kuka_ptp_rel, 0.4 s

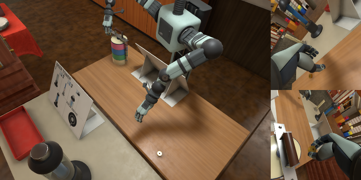R joints 136 68 66 121 59 -19 -76, 438 -221 276, 1 1 -100, 66 75 1, 17, tips 13 22 104, 20 51 106, 5 51 105, -8 36 47. L joints 144 49 9 108 30 12 -26, 518 397 145, 1 -1 -100, -94 -33 -1, 40, tips 13 -13 105, 18 -66 105, 4 -66 105, -11 -65 102. Torso joints 697. Base. Camera 797 819 979, -31 -55 -77, -89 46 2

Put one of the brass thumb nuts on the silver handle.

R: PTP_REL {A1 6.90, A2 11.02, A3 -1.70, A4 -2.71, A5 11.53, A6 -11.48, A7 -20.58}
R: GRIP(2.2)
R: SET_thumb({thumb_x -0.8, thumb_y 1.1, thumb_z -0.1})
L: PTP_REL {A1 -0.18, A2 -0.09, A3 0.09, A4 -0.16, A5 -0.03, A6 -0.08, A7 0.02}
